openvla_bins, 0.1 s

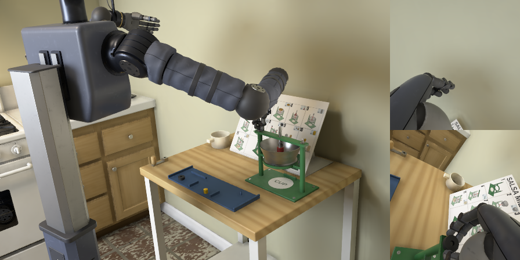R 244 -16 1447, 7 95 31, -30 -28 91, 18, tips 15 29 124, 24 63 126, 6 61 125, -10 43 56, -22 42 51. L -159 -439 1553, 99 10 3, 1 17 -98, 96, tips 15 12 123, 21 -106 124, 4 -106 125, -13 -107 122, -28 -104 102. Base. Camera 693, -8 -94 -33

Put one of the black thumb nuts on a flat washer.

128 128 128 131 161 139 9 128 128 128 128 128 128 128 128 128 128 128 128 128 128 128 128 128 128 128 128 128 255 128 128 128 128 128 128 128 128 128 128 128 128 128 128 128 128 128 128
